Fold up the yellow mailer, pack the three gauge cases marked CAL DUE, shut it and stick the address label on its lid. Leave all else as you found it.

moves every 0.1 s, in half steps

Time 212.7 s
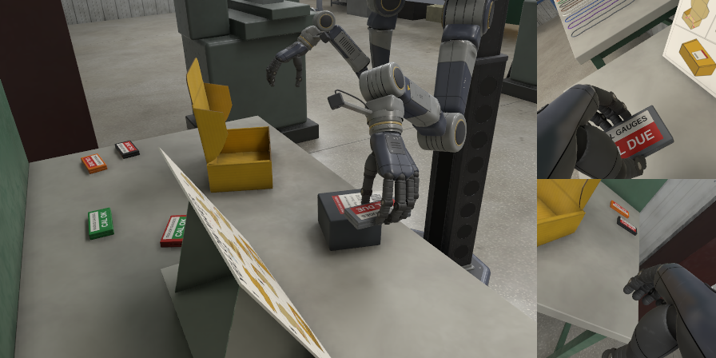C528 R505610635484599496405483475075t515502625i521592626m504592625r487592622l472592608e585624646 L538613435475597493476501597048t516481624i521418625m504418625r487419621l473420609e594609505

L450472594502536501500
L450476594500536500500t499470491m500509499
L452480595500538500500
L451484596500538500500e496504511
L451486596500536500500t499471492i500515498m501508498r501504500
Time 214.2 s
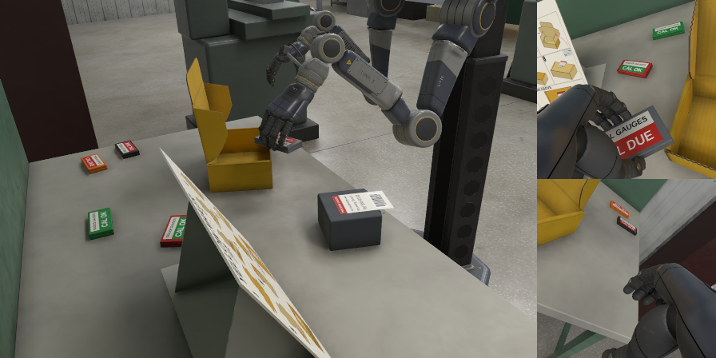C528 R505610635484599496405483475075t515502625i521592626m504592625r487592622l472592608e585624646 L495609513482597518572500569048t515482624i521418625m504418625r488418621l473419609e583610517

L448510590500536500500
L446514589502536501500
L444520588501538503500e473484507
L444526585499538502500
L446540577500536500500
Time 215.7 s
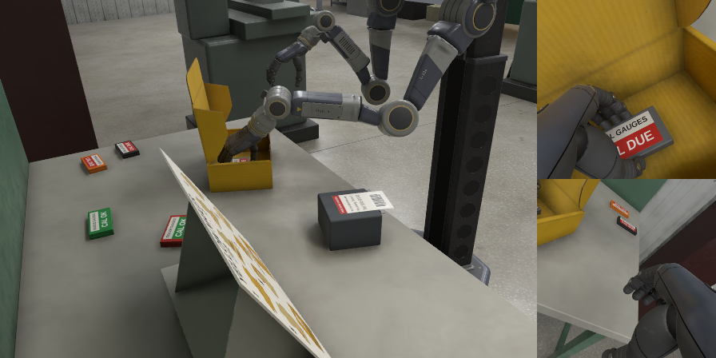C528 R505610635484599496405483475075t515502625i521592626m504592625r487592622l472592608e585624646 L469643547499597525600500503049t515482625i521418625m504418625r488419621l473419609e573606524

L502500501t500501500i500499500m500499500r500499500l500499500
Lt500502500i500498500m500498500r500498500l500498500
hold
Lt500501500i500498500m500498500r500497500l500497500
Lt500507500i500494500m500494500r500493500l500493500
Lt500510499i500495500m500496500r500492500l500495500
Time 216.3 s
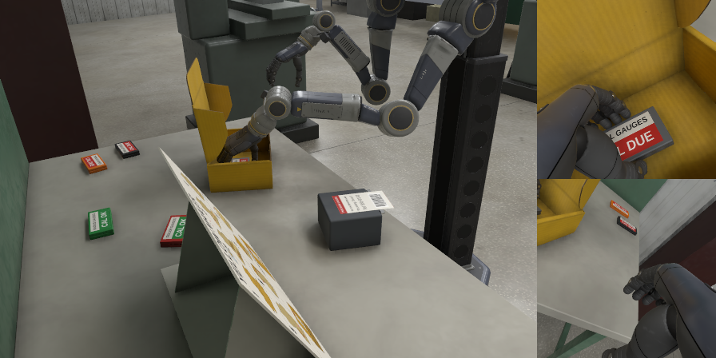C528 R505610635484599496405483475075t515502625i521592626m504592625r487592622l472592608e585624646 L469643547499597525600500503060t515488625i521413626m504413625r488413622l473412609e573606524

Lt500507500i500499500m500499500r500493500l500499501
Lt500502500i500503500m500503500r500495500l500500501
Li500502500m500502500r500501500
Li500501500r500503500
Lr500505500
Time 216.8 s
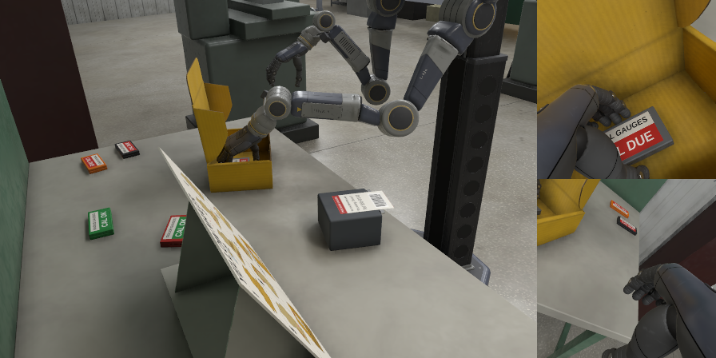C528 R505610635484599496405483475075t515502625i521592626m504592625r487592622l472592608e585624646 L469643547499597525600500503063t515492624i521414626m504414625r488410621l473412609e573606524

Lr499504500l500499500
Lr499504500
hold
Ll499498499
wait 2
L503500499
L504502498r500501500
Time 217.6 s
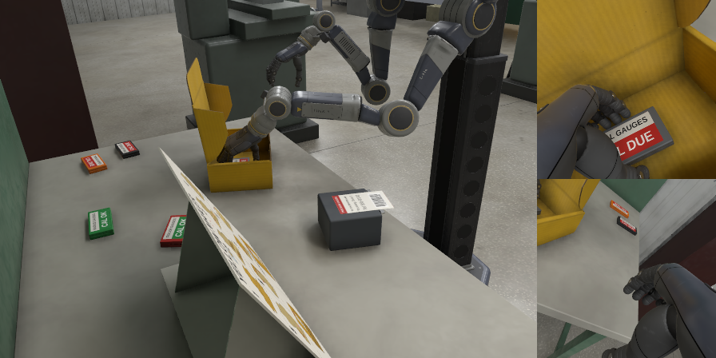C528 R505610635484599496405483475075t515502625i521592626m504592625r487592622l472592608e585624646 L469643547499597525600500503063t515492624i521414626m504414625r487414621l473413610e573606524

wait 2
Lr500501501
hold
R491502499 L504490500t500501500m500499500l499496499
R473506503500502500500 L505472499501500498500
R450510510501504498500 L506444497i500499500r500499500l500498499
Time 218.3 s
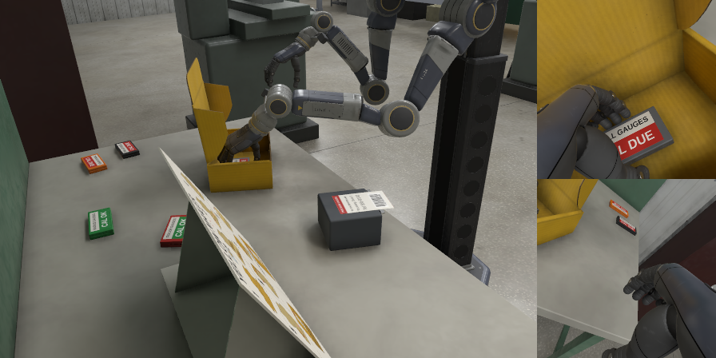C528 R503610635484599496405483475075t515502625i521592626m504592625r487592622l472592608e583624646 L470641547499597525600500503064t515493624i521414626m504414625r487414622l472411609e573606524

R427516522500506496500 L512418495r500498499e490484481
R413520535500506496500 L521402491499498502500t500501500i500498500m500499500r500497499l500499500
R408518546501506498500 L534398485495496501500i500499500l500499500
R411516557501508498500 L551406476491494504500t500502500i500499500m500498500r500498500l500499500
R418514566502508497500 L566420469490492506500i500499500
